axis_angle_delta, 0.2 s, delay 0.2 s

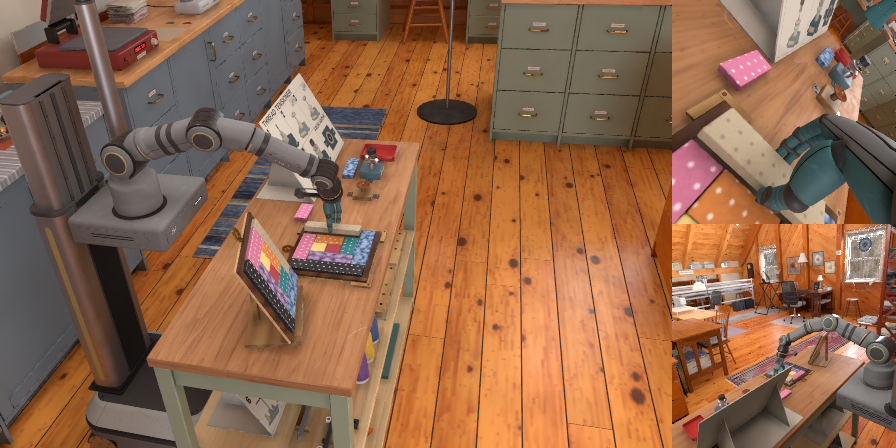R 575 132 819, 2 -18 -98, 1 98 -18, 35, tips 12 11 104, 17 58 105, 4 59 105. Base. Camera 982 -1286 1796, -23 80 -55, 97 24 -5

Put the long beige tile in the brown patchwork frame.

position: -0.1 0.0 -0.9; rotation: -0.17 -0.97 0.19 0.1; gripper: 2.0; thumb: 0.1 1.5 -0.2; index: 0.0 -1.0 -0.2; middle: 0.0 -0.5 -0.1
